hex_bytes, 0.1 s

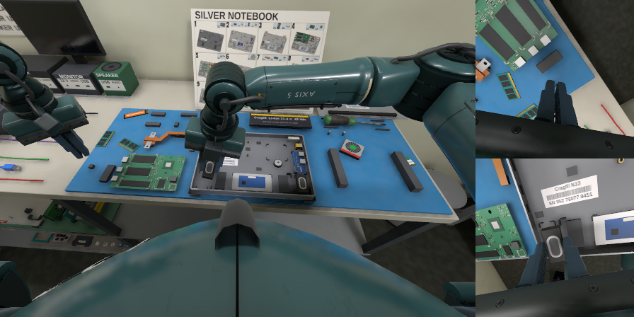R -66 367 271, -23 97 2, 97 23 -7, 25. L -366 341 292, 0 100 0, -82 0 -57, 4. Base. Head 0 52. Camera 441, 0 78 62, 100 0 0

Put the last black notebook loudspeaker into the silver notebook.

7E37C481E800800800E28800800800800800800F01800800800800800
